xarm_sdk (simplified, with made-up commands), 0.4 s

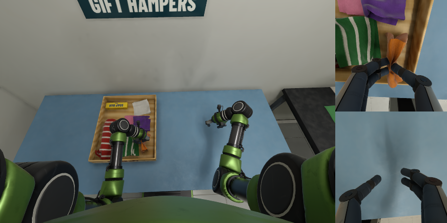R 464 -294 168, 9 0 -100, 0 -100 0, 41, tips 0 -30 146, 12 29 147, -12 29 147. L 374 161 129, 0 -1 -100, 1 -100 1, 1, tips 0 8 143, 12 -10 146, -12 -9 145. Base. Head 0 60. Camera 99 -1 984, 49 0 -87, 0 -100 0
right.set_servo_cartesian([463.8, -294.4, 168.3, 179.9, -5.1, 0.1])
right.set_gripper_position(279)
right.move_thumb(0.0, -29.9, 145.5)
right.move_index(11.5, 28.6, 146.8)
right.move_middle(-11.5, 28.7, 147.1)
left.set_servo_cartesian([373.6, 160.9, 128.9, 179.6, 0.1, 0.7])
left.set_gripper_position(5)
left.move_thumb(0.0, 8.1, 142.9)
left.move_index(11.5, -10.2, 145.5)
left.move_middle(-11.5, -9.3, 145.4)
base.move(0.0, 0.0, 0.0)
head.move(0.0, 60.3)

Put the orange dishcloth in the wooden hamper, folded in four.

right.set_gripper_position(281)
right.move_thumb(0.0, -29.3, 145.5)
right.move_index(11.5, 28.8, 146.8)
right.move_middle(-11.5, 28.9, 147.0)
left.set_servo_cartesian([373.1, 181.6, 116.6, 177.3, -0.1, 0.7])
left.set_gripper_position(0)
left.move_thumb(0.0, 0.8, 139.7)
left.move_index(11.5, -2.6, 142.6)
left.move_middle(-11.5, -2.9, 142.9)
base.move(0.0, -0.1, 0.0)
head.move(-0.1, 60.2)
